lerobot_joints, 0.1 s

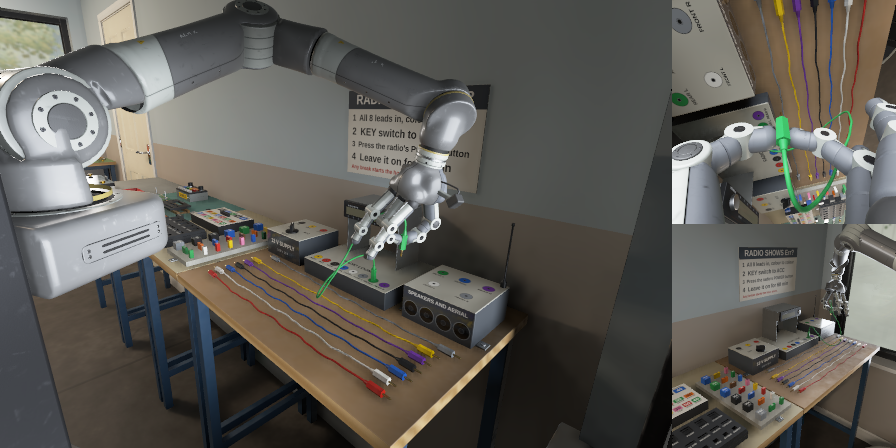R joints 10 64 -64 89 -85 -99 -16, 468 -397 1062, 5 25 -97, -74 66 14, 8, tips 0 -18 156, 30 95 176, 0 13 159, -30 95 176. Torso joints 923. Base. Camera -263 -508 1323, 90 32 -29, 34 -94 1
{"j1.pos": 10.1, "j2.pos": 64.2, "j3.pos": -64.5, "j4.pos": 89.1, "j5.pos": -85.0, "j6.pos": -98.7, "j7.pos": -15.6, "grip.pos": 5, "thumb_x.pos": 0.0, "thumb_y.pos": -18.1, "thumb_z.pos": 156.5, "index_x.pos": 30.3, "index_y.pos": 95.2, "index_z.pos": 176.0, "middle_x.pos": 0.0, "middle_y.pos": 12.9, "middle_z.pos": 159.2, "ring_x.pos": -30.3, "ring_y.pos": 94.7, "ring_z.pos": 176.0, "t1.pos": 923.1, "forward.pos": 0.0, "left.pos": 0.0, "turn_left.pos": 0.0}

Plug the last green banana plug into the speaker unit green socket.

{"j1.pos": 13.0, "j2.pos": 64.7, "j3.pos": -62.8, "j4.pos": 82.7, "j5.pos": -81.3, "j6.pos": -96.8, "j7.pos": 2.4, "grip.pos": 0, "thumb_x.pos": 0.0, "thumb_y.pos": -13.2, "thumb_z.pos": 154.3, "index_x.pos": 30.3, "index_y.pos": 95.4, "index_z.pos": 176.0, "middle_x.pos": 0.0, "middle_y.pos": 3.7, "middle_z.pos": 154.2, "ring_x.pos": -30.3, "ring_y.pos": 95.0, "ring_z.pos": 175.8, "t1.pos": 922.7, "forward.pos": 0.1, "left.pos": 0.0, "turn_left.pos": 0.0}
